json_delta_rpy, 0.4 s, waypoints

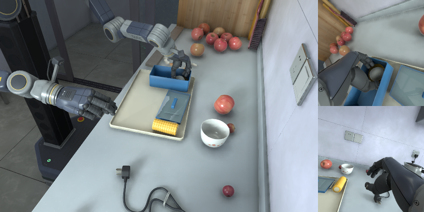R 480 -340 173, 64 30 -70, 77 -28 58, 20, tips 15 30 124, 23 64 125, 6 64 125, -10 40 66, -22 39 59. L 617 70 63, 0 0 -100, -61 -79 0, 46, tips 15 -16 125, 24 -77 126, 7 -78 125, -10 -40 61, -22 -41 55. Base. Camera 743 -773 624, -19 73 -66, 96 27 3

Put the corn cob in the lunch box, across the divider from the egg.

{"right": {"position": {"x": 0.0, "y": -0.1, "z": 0.0}, "thumb": {"thumb_x": 0.1, "thumb_y": 0.2, "thumb_z": -0.2}, "index": {"index_x": 0.0, "index_y": 0.1, "index_z": 0.0}, "middle": {"middle_x": 0.0, "middle_y": -0.1, "middle_z": 0.2}, "ring": {"ring_x": 0.0, "ring_y": 0.0, "ring_z": 0.3}, "little": {"little_x": 0.3, "little_y": -0.4, "little_z": 0.0}}, "left": {"position": {"x": 0.1, "y": -7.7, "z": 36.1}, "rotation": {"roll": 1.9, "pitch": -1.9, "yaw": -7.6}, "grip": 0.50, "thumb": {"thumb_x": 0.0, "thumb_y": 1.0, "thumb_z": 0.0}, "index": {"index_x": 0.0, "index_y": -2.0, "index_z": 0.0}, "middle": {"middle_x": 0.0, "middle_y": -0.9, "middle_z": 0.0}, "ring": {"ring_x": 0.0, "ring_y": 0.1, "ring_z": 3.5}, "little": {"little_x": 1.0, "little_y": 2.1, "little_z": 3.6}}, "base": {"forward": -0.1, "left": 0.0, "turn_left": 0.0}}
